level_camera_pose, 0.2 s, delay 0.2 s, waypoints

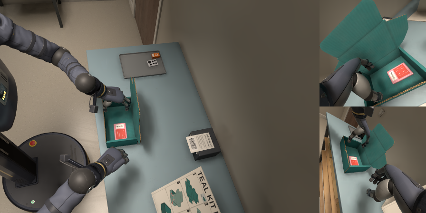R -57 875 245, 14 99 8, 55 -14 82, 21, tips 15 29 125, 21 65 126, 4 65 126, -12 66 122, -27 68 109. L -72 909 493, 0 100 -1, -98 0 -22, 78, tips 15 0 124, 24 -93 125, 7 -94 125, -10 -40 66, -21 -39 60. Camera 1873, 12 86 49, 99 -14 0
R486719311514599508555486582021t500500500i500500500m500500500r500500500l500500500 L482727373500600499402500478078t500500500i500500500m500500500r500500500l500500500

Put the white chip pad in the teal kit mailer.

R486719311514599508554485583023m500499499 L475727396500600499402500481078r500500499l500500499
